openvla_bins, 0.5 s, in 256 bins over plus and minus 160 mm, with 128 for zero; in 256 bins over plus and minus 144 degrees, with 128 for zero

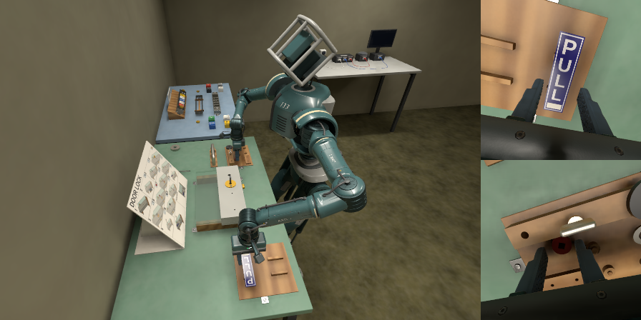R -19 -20 1481, 1 81 58, -6 -58 81, 38. L 27 353 903, 1 80 60, -99 9 -11, 47. Base. Camera 887, -1 -81 -59

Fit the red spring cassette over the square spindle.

128 134 132 128 128 128 88 128 128 128 128 128 128 110 128 128 128
